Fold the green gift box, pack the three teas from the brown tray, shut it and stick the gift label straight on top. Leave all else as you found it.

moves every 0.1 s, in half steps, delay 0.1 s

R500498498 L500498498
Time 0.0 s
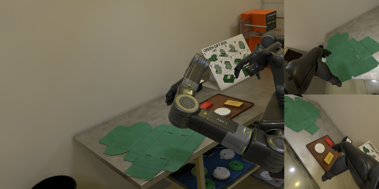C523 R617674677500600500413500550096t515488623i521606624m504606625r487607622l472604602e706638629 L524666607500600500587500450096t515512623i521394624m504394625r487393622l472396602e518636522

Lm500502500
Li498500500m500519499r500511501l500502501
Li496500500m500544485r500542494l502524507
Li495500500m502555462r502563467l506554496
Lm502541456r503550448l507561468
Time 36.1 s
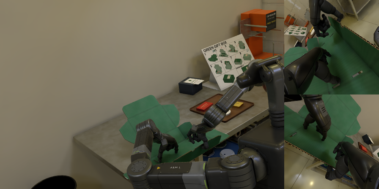C523 R534717593499600501443499582031t515515608i516578608m506544575r490540566l478539560e612645613 L500726593492599512418500443058t515504624i514404625m506456574r490460566l479461559e475683500

R468506546500500500500e494510501
R473510539e492512501 Li503506501
R490506515e498506502
R512492481e504490499 Li503505501
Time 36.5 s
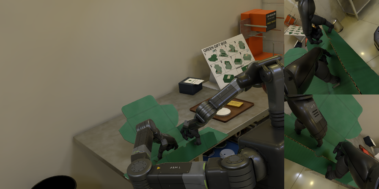C523 R528718602500600500443500582030t516516607i516578608m506544575r490540566l478539560e611647613 L499725593492599512418500442057t515502624i515405625m506456574r490460566l479461559e475683500

R534488458e506484497 Lt502489501i503504501
R543492449e510484499
R550504458504500502500t500499500e514492502
R556512471505500505500 Lt502490502i502503502
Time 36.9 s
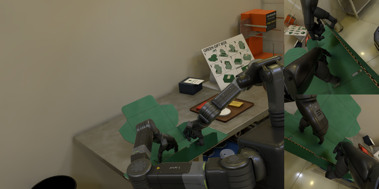C523 R531716597500600500443500582029t516517606i516578608m506544575r490540566l478539560e613644613 L499725594492599512418500442056t515502624i515405625m506456574r490460566l479461559e475683500

R562518490505498509500t500498500
R561516508500496514500 Lt502491501i502503501
R563514526497492522500t500499500 Lt502492501
R569514541494488529500e639538530 Li502502500
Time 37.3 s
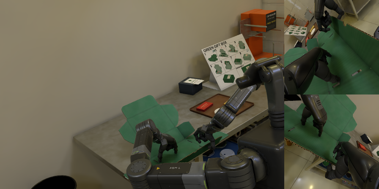C523 R544719593493600503442493581030t516516607i516578608m506544575r490540566l478539560e622646616 L499725593492599512418500442055t515501625i515405626m506456574r490460566l479461559e475683500

R567512543492488529500 Lt502493501
R556508537493488525500 Li502501500
R537506525496492518500 Lt502493501
Lt502493501i502500500
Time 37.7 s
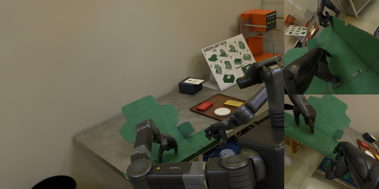C523 R556722601473596498438484577030t516516607i516578608m506544575r490540566l478539560e650654620 L499725593492599512418500443056t515502625i515406626m506456574r490460566l479461559e475683500

R502500500
Lt502494501i502499500
Li502499500
R497498508500496500500 Li502498500
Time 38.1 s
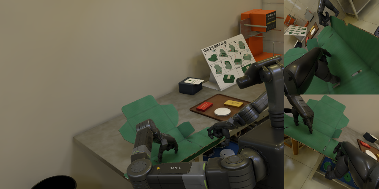C523 R558722602469595496437483576030t516516607i516578608m506544575r490540566l478539560e656657620 L499725593492599512418500442056t515502625i515405626m506456574r490460566l479461559e475683500

R489492523500488500500
R481486534500480500500 Lt502495500
R475482535500476500500e511478493 Li502497500
R472480527500472500500e501472496
